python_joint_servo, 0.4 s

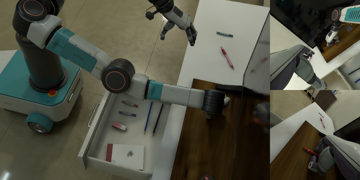R joints 91 11 -26 30 64 -79 -82, 806 -141 140, 7 -1 -100, 18 98 0, 5, tips 17 30 104, 18 65 105, 6 36 86, -9 31 78, -18 33 70. L joints 89 16 -51 115 32 -115 62, 624 -1 340, 0 0 -100, -100 0 0, 93, tips 15 10 122, 21 -103 119, 4 -105 123, -13 -106 119, -28 -102 98. Torso joints 11. Camera 719 -913 1195, -17 59 -79, 96 28 0
right.servo_j([1.581, 0.188, -0.455, 0.521, 1.113, -1.373, -1.432])
right.gripper.move(0.005)
right.move_thumb(0.017, 0.030, 0.104)
right.move_index(0.018, 0.065, 0.105)
right.move_middle(0.006, 0.036, 0.086)
right.move_ring(-0.009, 0.031, 0.078)
right.move_little(-0.018, 0.033, 0.070)
left.servo_j([1.558, 0.282, -0.895, 2.008, 0.562, -2.009, 1.078])
left.gripper.move(0.093)
left.move_thumb(0.015, 0.010, 0.122)
left.move_index(0.021, -0.103, 0.119)
left.move_middle(0.004, -0.105, 0.123)
left.move_ring(-0.013, -0.106, 0.119)
left.move_little(-0.028, -0.102, 0.098)
torso.move(0.011)

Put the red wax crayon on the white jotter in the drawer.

right.servo_j([1.585, 0.179, -0.454, 0.489, 1.112, -1.358, -1.451])
right.gripper.move(0.006)
right.move_thumb(0.017, 0.029, 0.103)
right.move_index(0.017, 0.066, 0.105)
right.move_middle(0.006, 0.036, 0.087)
right.move_little(-0.018, 0.032, 0.071)
left.servo_j([1.558, 0.282, -0.895, 2.007, 0.562, -2.009, 1.078])
